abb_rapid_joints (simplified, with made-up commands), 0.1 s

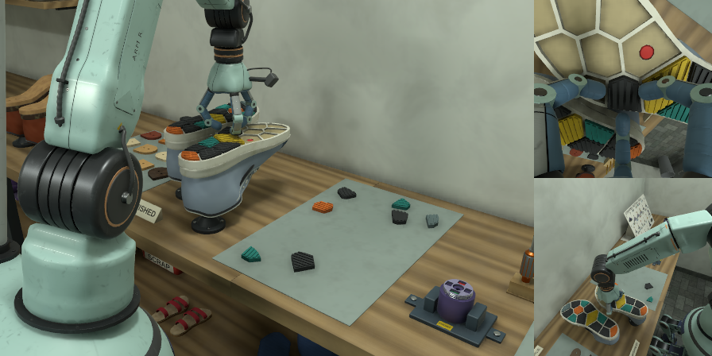R joints -28 12 102 -6 57 -153, 392 210 169, -1 0 -100, -100 -6 1, 40, tips 0 -29 133, 24 14 132, -24 13 132. Torso joints 184. Base. Camera -301 -620 542, 63 66 -41, 72 -70 0
MoveAbsJ [-28.1,11.8,102.5,-5.8,56.7,-152.7], v10, fine, tool0;
g_MoveTo 40.0;
Set_thumb [0.0,-29.4,132.7];
Set_index [23.7,13.7,132.4];
Set_middle [-23.6,13.4,132.3];
Set_torso [183.6];
Set_base [0.0,0.0,0.0];

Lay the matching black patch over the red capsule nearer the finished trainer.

g_MoveTo 41.5;
Set_thumb [0.0,-30.1,132.7];
Set_index [24.6,14.0,132.6];
Set_middle [-24.3,13.6,132.2];
Set_base [0.2,0.1,0.0];
